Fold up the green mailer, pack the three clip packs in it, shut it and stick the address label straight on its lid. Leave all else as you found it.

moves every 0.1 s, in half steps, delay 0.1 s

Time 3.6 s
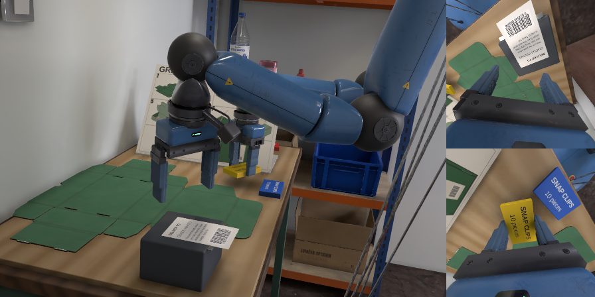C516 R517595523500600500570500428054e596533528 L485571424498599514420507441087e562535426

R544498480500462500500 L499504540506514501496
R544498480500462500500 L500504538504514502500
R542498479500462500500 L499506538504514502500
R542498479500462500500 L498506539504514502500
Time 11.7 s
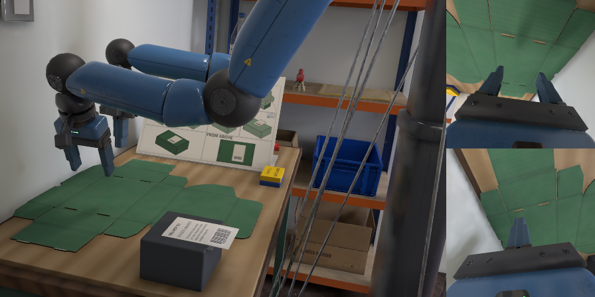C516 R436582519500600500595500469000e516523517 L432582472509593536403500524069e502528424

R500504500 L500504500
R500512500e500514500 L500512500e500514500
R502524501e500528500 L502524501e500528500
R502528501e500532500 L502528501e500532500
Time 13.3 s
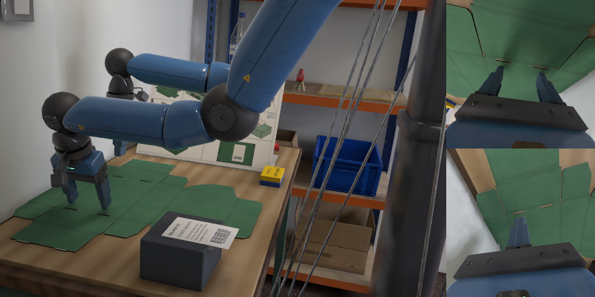C516 R436587518500600500595500469000e516528517 L432600467509593536403500525069e502534423

L500510500
hold
hold
hold
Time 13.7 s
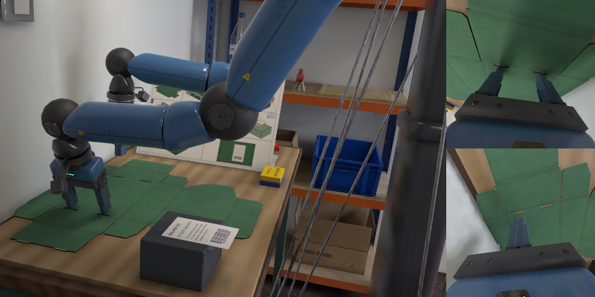C516 R436587518500600500595500469000e516528517 L431602466509593537403500524075e501534423

hold
R497500501 L504508500
R493500501 L517508502498502499500
R489500503500502500500 L534508504498506499500
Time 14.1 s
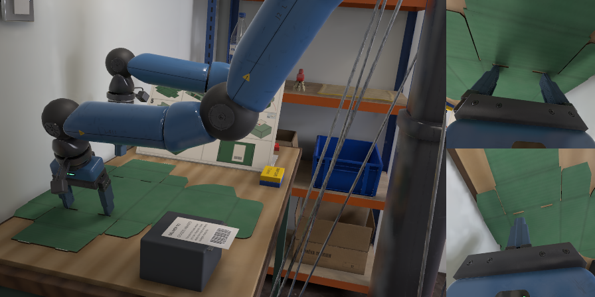C516 R436587518500600500595500469000e516528517 L431602466508593537403499524086e502534423

R488500505 L545508505
R488498505 L548508507501506498500
R488498505 L548508507
R488500505500502500500 L546508506499506497500
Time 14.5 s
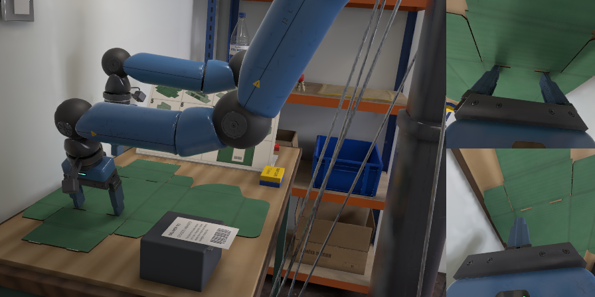C516 R434587519500600500595500468000e514526517 L438602467509593536404499527085e508537422

R488500505 L544508507499508497500
R488500505500502500500 L545508505
R487500504 L546508506500506496500
R487498503 L545508505500506496500
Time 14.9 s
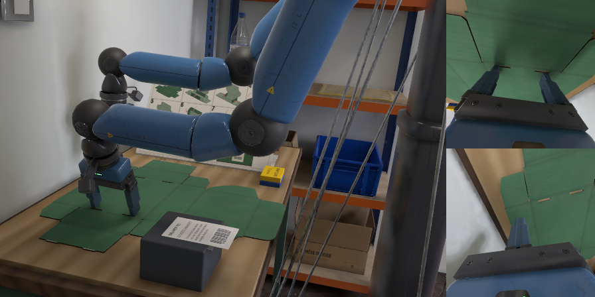C516 R431587521500600500594500467000e511524518 L446602468510593535405499531086e515539420

L531508505
R499500502
hold
hold
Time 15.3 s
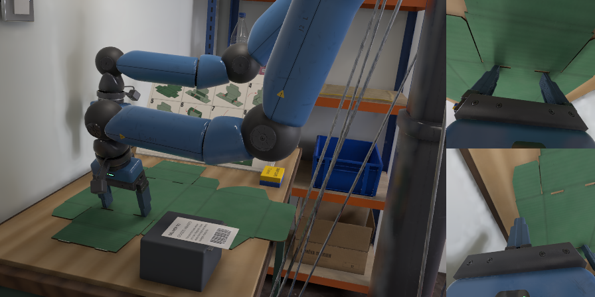C516 R430587521500600500594500467000e509523518 L451602469511593535406499533085e519540420

L513508500499504497500
L519508498
L522508498500506496500
L522506496
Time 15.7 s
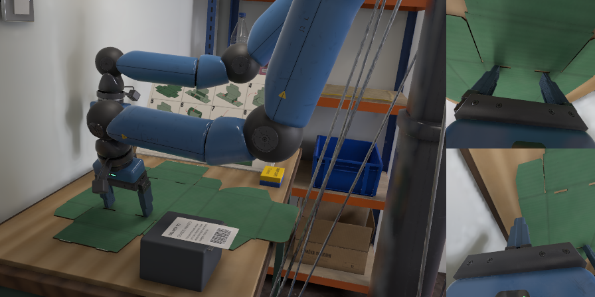C516 R429587521500600500594500467000e509523518 L453602468511593535406499534085e520541419

hold
L512508499499502497500
hold
L507508499
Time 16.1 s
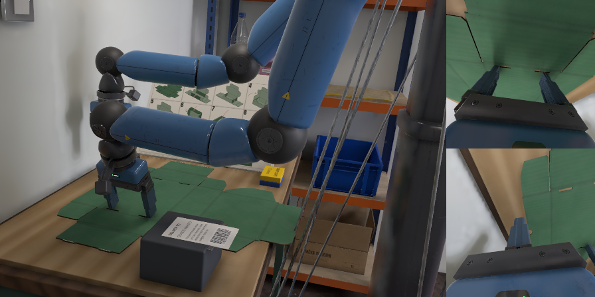C516 R430587521500600500594500467000e509523518 L455602468512593535407499536085e522541419

L507504499499502497503
L507492504499500497503
R498504499 L506480510499498497509
R496526498 L504482531499494497500
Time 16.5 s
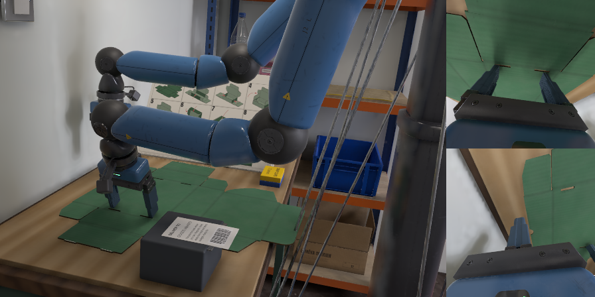C516 R429587521500600500594500467000e509523518 L455601469513593535406499535086e522541419

R492550498500496500500 L505498547501490498500
R488560496 L501512537500492500500
R488560496500496500500 L500518513
R496546495 L500520500
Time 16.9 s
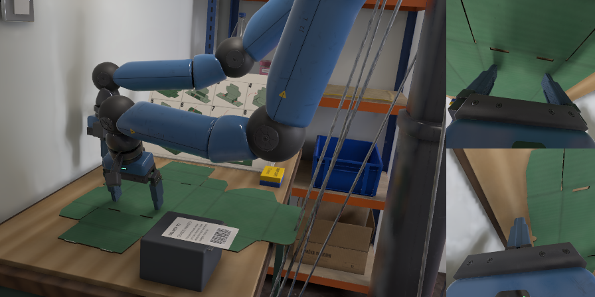C516 R427598521500600500595500469000e505520518 L456601476511593535405500530094e521541420

R506530497 L501518498
R514516494 L501520498
R517506493
R512500495
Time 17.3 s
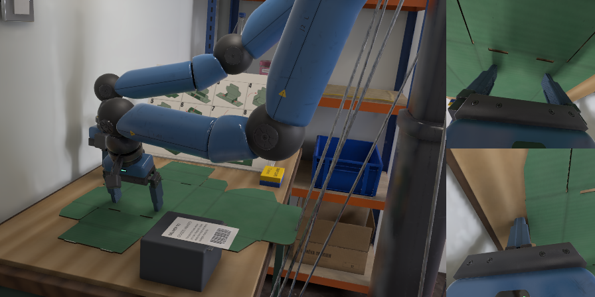C516 R430603519500600500595500470000e504518518 L456601476511593536405500530094e521540421

R505494498
R503484499
R504478497
R506476497
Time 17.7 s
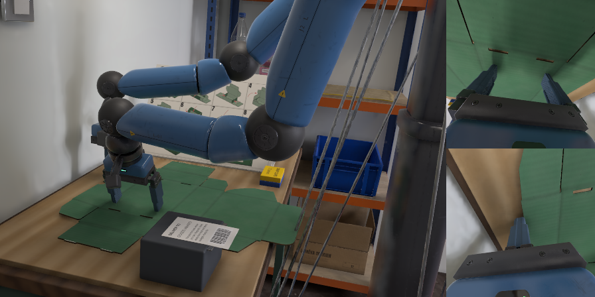C516 R431601519499600500595501470000e508522517 L456601476511593536405500530094e521540421

R509474496
R513474493
R515476492
R518478491
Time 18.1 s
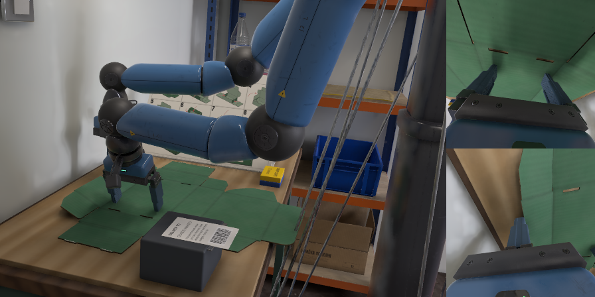C516 R432595518499600501595501470000e511525517 L456601476511593536405500530094e521541421

R521482490
R525484491
R526484489497498496540
R521480490497498496540
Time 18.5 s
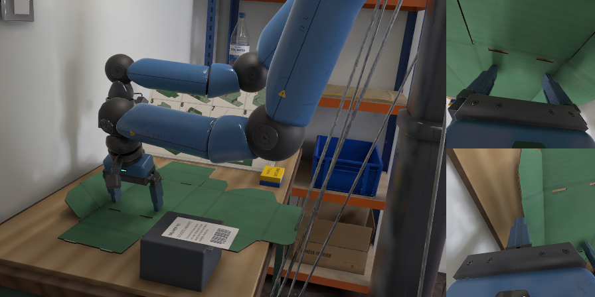C516 R436590517498600501595502470000e516528516 L456601476511593536405500530094e521540421

R513476493499500497540
R504482497499500497540
R497492501499500497540
R496500500499500497540
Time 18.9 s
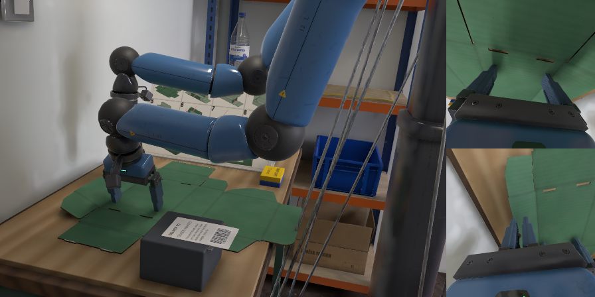C516 R439586516499600500595501470020e519530516 L456601476511593536405500530094e521540421

R496502500500500500533
R497502501500500500500
hold
hold
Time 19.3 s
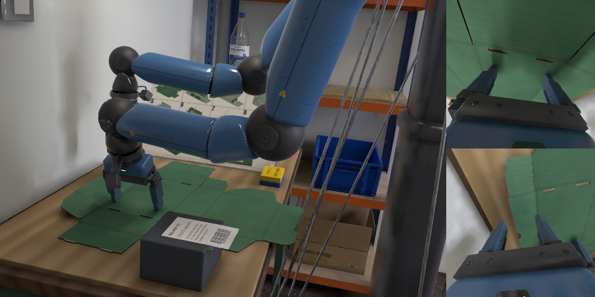C516 R439586516500600500595500470060e519530516 L456601476511593536405500530094e521540421

R496500500
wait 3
R496504500
R495504502
hold
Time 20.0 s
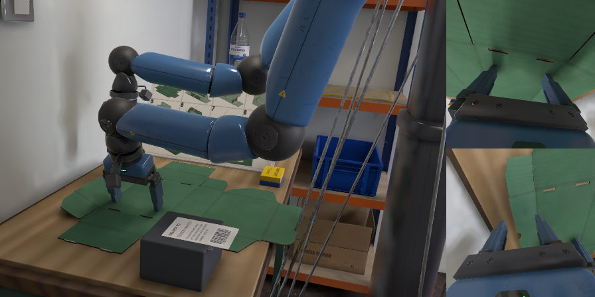C516 R439586516500600500595500470060e518529516 L456601476511593536405500530094e521540421

hold
R496502500
hold
R503514499498500495500
R515534501495500484500
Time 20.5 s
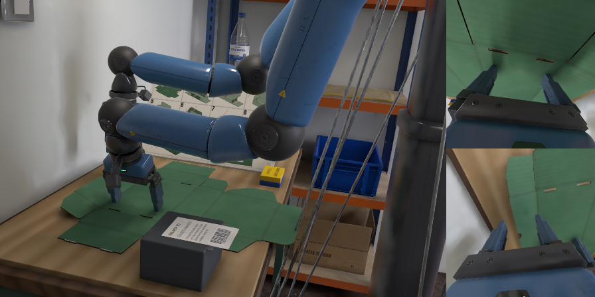C516 R439586516500600500595500470060e518529516 L456601476511593536405500530094e521540421

R512552504493502478500
R492568507495502484500
R487558504497500492500
R503528499
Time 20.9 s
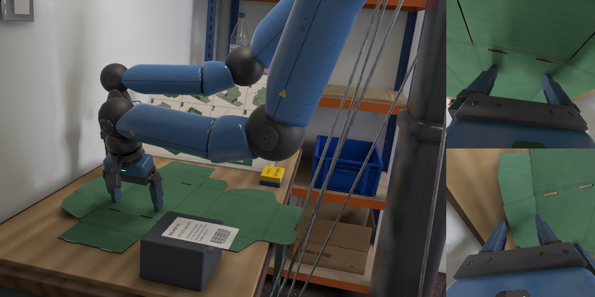C516 R440598517513599496594487470060e511525517 L456601476511593536405500530094e521540421

R519494494
R528466490
R533454488
R543460486501500503500
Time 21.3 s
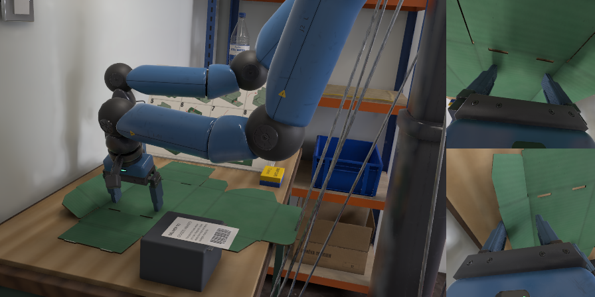C516 R444594515512599496594487470061e515527517 L456601476511593536405500530094e521540421

R551470484503500506500
R557482482504500509500
R540500487503500511469
R505520498503500511500
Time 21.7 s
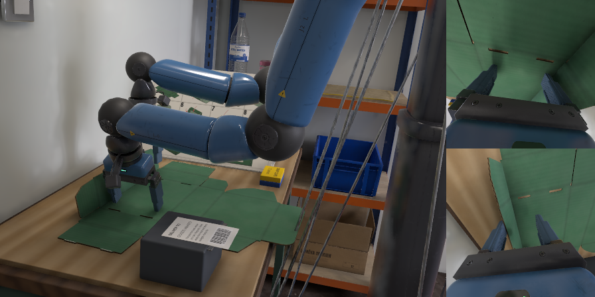C516 R455588512505600499595495469061e529535515 L456601476511593536405500530094e521540421

R478528507503498508460
R466526509501498503460
R469516509500500500460
R487510504499500497468
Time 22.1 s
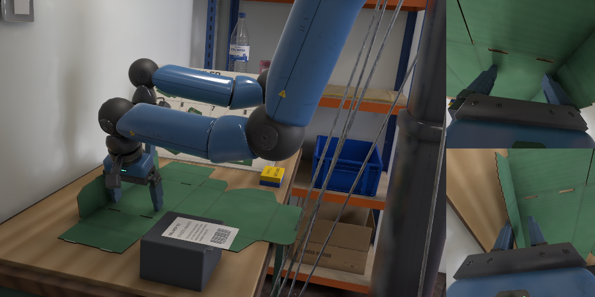C516 R450592513499600501595501470024e531536515 L456601476511593536405500530094e521540421

hold
hold
hold
hold
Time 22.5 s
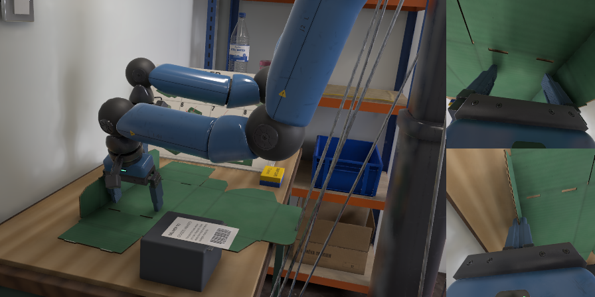C516 R450592514500600500595500469003e529535515 L456601476511593536405500530094e521540421

R497512501
R497514501 L501522498
Re504486500 Le503486499
Re504474500 Le500472500
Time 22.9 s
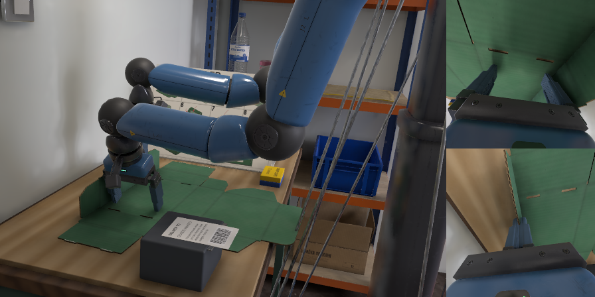C516 R450592514500600500595500469003e529535515 L456601476511593536405500530094e521540421

Re503470499 Le500468500
Re503474499 L501520498e500472500
R498512499e503478499 Le500478500
Re503488499
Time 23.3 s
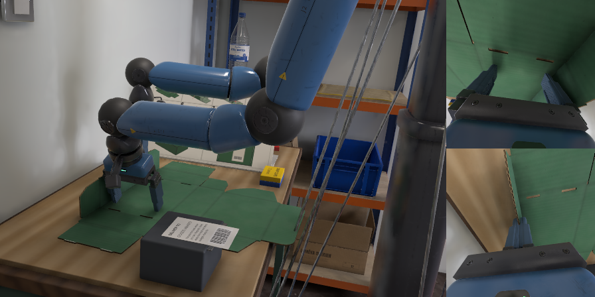C516 R450592514500600500595500469003e529529515 L456601476511593536405500530094e520534421

hold
hold
L508496484500500500468
R496512500 L516474470500500500460
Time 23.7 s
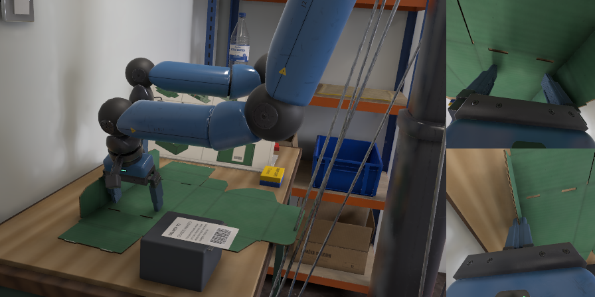C516 R450592514500600500595500469003e529527515 L456601476511593536405500530094e520532421

R491508495497496501500 L515454467502500501460
R488502489495494504500 L518450462500500500460
R485498485495494506500 L522468435493498501460
R484494487493494505500 L526488410487496503460
